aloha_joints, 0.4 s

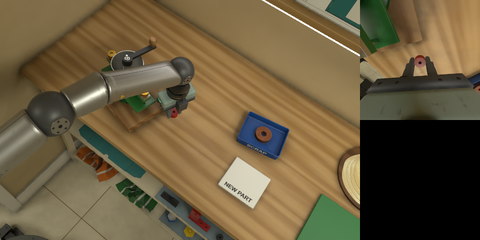R joints 10 69 -15 41 15 71 -85, 737 -184 62, 0 0 -100, 91 -42 0, 29. Torso joints 577. Base. Camera 225 -476 1052, 44 23 -87, 60 -79 10
[0.172, 1.210, -0.263, 0.711, 0.266, 1.241, -1.492, 0.26, 0.577, 0.000, 0.000, 0.000]

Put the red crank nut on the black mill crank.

[0.146, 1.075, -0.230, 0.719, 0.207, 1.362, -1.650, 0.17, 0.577, 0.000, 0.000, 0.000]
